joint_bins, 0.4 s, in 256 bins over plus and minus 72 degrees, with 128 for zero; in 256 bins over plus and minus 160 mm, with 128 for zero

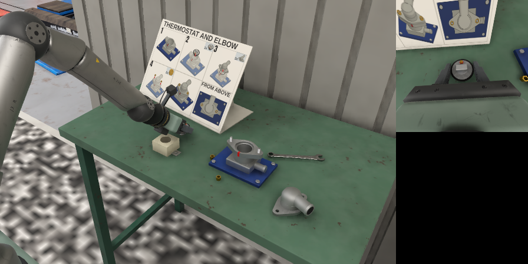R joints -28 48 -27 102 -15 -14 39, 728 62 37, 75 -5 -66, -8 -100 -1, 53. Torso joints 527. Base. Camera -43 -569 704, 66 49 -57, 59 -81 0

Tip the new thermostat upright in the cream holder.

124 131 123 129 131 122 129 108 128 128 128 128
